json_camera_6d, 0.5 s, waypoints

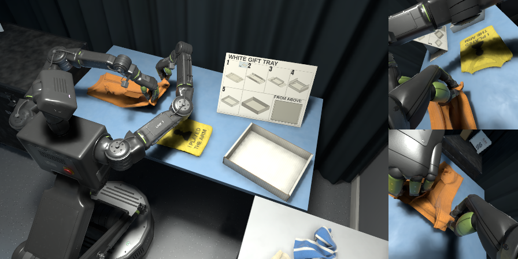R -154 -258 1479, -1 64 77, -94 -27 21, 0, tips 17 35 124, 22 50 125, 4 45 125, -12 47 121, -27 49 109. L -210 -150 1389, -2 63 78, -100 0 -3, 0, tips 16 -40 125, 22 -52 126, 9 -52 126, -13 -48 121, -27 -49 109. Base. Camera 1892, 1 -63 -78
{"right": {"position": [-0.154, -0.258, 1.479], "rotation": [-0.347, 0.720, -0.601, -0.938, -0.274, 0.212], "gripper": 0.000, "thumb": [0.017, 0.035, 0.124], "index": [0.022, 0.050, 0.125], "middle": [0.004, 0.045, 0.125], "ring": [-0.012, 0.047, 0.121], "little": [-0.027, 0.049, 0.109]}, "left": {"position": [-0.210, -0.150, 1.389], "rotation": [0.018, 0.779, -0.627, -1.000, 0.001, -0.027], "gripper": 0.000, "thumb": [0.016, -0.040, 0.125], "index": [0.022, -0.052, 0.126], "middle": [0.009, -0.052, 0.126], "ring": [-0.013, -0.048, 0.121], "little": [-0.027, -0.049, 0.109]}, "base": [0.000, 0.000, 0.000]}

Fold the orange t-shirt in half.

{"right": {"position": [-0.155, -0.295, 1.436], "rotation": [-0.346, 0.720, -0.601, -0.938, -0.273, 0.213], "gripper": 0.000, "thumb": [0.020, 0.069, 0.107], "index": [0.018, 0.028, 0.115], "middle": [0.005, 0.037, 0.120], "ring": [-0.012, 0.047, 0.121], "little": [-0.027, 0.049, 0.109]}, "left": {"position": [-0.213, -0.186, 1.346], "rotation": [0.043, 0.779, -0.626, -0.999, 0.019, -0.046], "gripper": 0.000, "thumb": [0.020, -0.078, 0.104], "index": [0.019, -0.031, 0.116], "middle": [0.005, -0.040, 0.119], "ring": [-0.013, -0.047, 0.121], "little": [-0.027, -0.049, 0.109]}, "base": [0.000, 0.000, 0.000]}
